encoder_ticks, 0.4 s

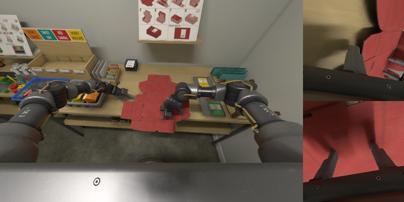R joints 69 22 -98 99 -58 -28 70, 490 -81 871, 19 23 -95, -98 7 -18, 71. L joints 70 29 -107 60 -22 29 -59, 639 162 878, 16 -71 -69, -25 -70 66, 0. Torso joints 847. Base. Head 0 54. Camera 120 0 1534, 59 0 -81, 0 -100 0
2834,2303,929,3171,1383,1734,2849,71,2844,2382,831,2730,1795,2375,1372,0,847,0,0,2048,2048,2663

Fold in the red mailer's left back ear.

2824,2310,899,3210,1429,1633,2839,70,2840,2361,836,2730,1794,2357,1381,0,847,0,0,2048,2047,2663
